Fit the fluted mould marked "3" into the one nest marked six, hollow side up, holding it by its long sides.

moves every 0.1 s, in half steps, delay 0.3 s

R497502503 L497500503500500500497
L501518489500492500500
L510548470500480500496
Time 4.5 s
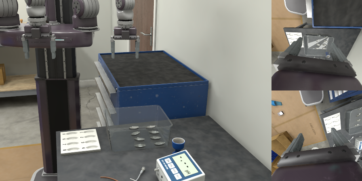C521 R405580555500600500600500508094e372469588 L490585582500600500600500508094e461466605

L519570455500466500500
L523580448499454498496
L523584448499446498500
L522582450499442498497
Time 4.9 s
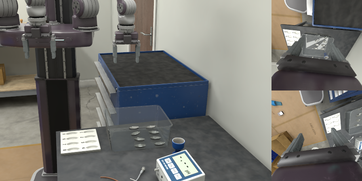C521 R405580556500600500600500508094e372469589 L492591578499600500598501518087e465470601

L520578453498440499500
L519574455498440499496
L519572455498440499500
L521572455499440498500
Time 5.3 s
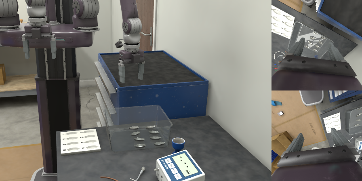C521 R406580555499600500600501508094e372469589 L498608566500600501584500555080e475484587

L521572455499438498500
L519572455498438499500
L520574453498440499500
L522578452498440499500
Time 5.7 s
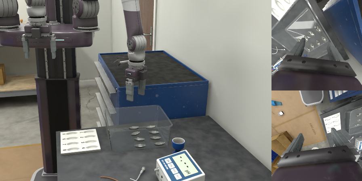C521 R405580555499600500600501508094e372469589 L503624557500600501552499585076e481500578

L522580450498444499500
L522580450498448499500
L521574455498458499500
L517562462498468499500
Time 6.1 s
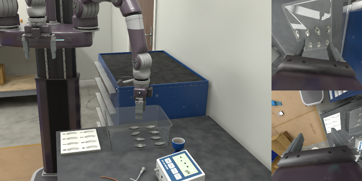C521 R405580555499600500600501508094e372469589 L509640546499600501510499599076e484517571

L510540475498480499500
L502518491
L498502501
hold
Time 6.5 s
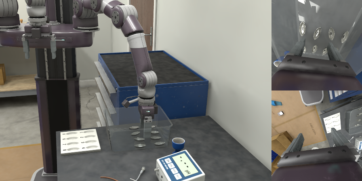C521 R406580555499600500600501508094e372469589 L513655537499600501482499598076e485538568

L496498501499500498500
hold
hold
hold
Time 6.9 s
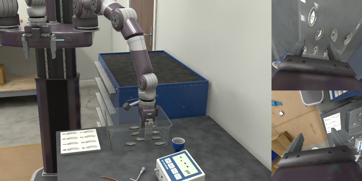C521 R405580555499600500600501508094e372469589 L514656536500600500481500598076e485541568

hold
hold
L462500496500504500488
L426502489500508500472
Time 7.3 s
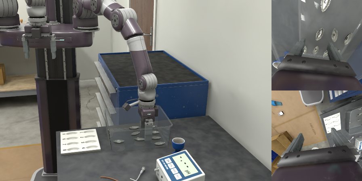C521 R406580555499600500600501508094e372469589 L514656536500600500481500598076e485541567

L409502486500510500500
L411500485500512500490
L423504490500510500500
L436508493500506500500
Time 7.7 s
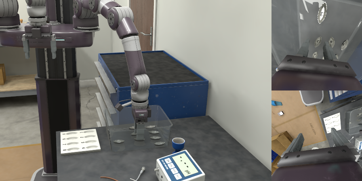C521 R406580555499600500600501508094e372469589 L504656534500600500484500599048e481539565

L451512495500504500500
L462516498500502500496
L477516500
L490514501
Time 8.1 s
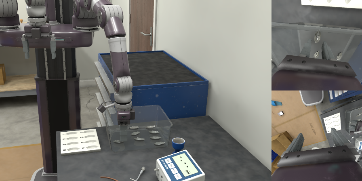C521 R405580555499600500600501508094e372469589 L489657531500600500491500600038e472537560

L497510503
L497508503
hold
hold
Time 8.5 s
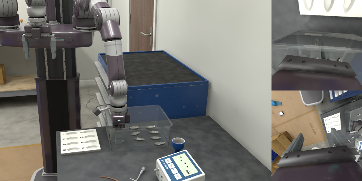C521 R405580555499600500600501508094e372469589 L485661531500600500491500600034e469540559

L499498502500500500483
hold
hold
hold
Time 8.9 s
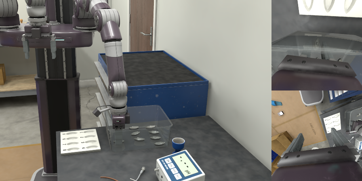C521 R405580555499600500600501508094e372469589 L485661531500600500491500600029e469541559

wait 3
L497500503
L495500504
L495500504
L495500504
hold
hold
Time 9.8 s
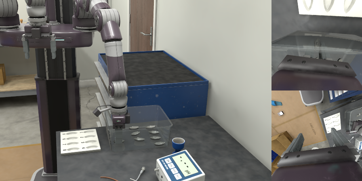C521 R406580555499600500600501508094e372469589 L485661531500600500491500600021e469541559

L501466504
L504428505
L504402507
L500392508
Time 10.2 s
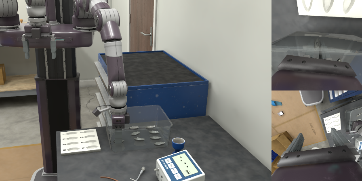C521 R406580555499600500600501508094e372469589 L485661531500600500491500600021e468541559

L479396508
L453410509502496499500
L422444509502494499500
L400480507502492501500
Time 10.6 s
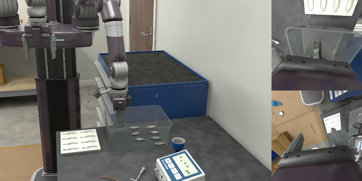C521 R405580555499600500600501508094e372469589 L486640532500600499491501600021e469522561

L394512507502490501500
L394534508502490501500
L399552511501490502500
L406564512498490501500
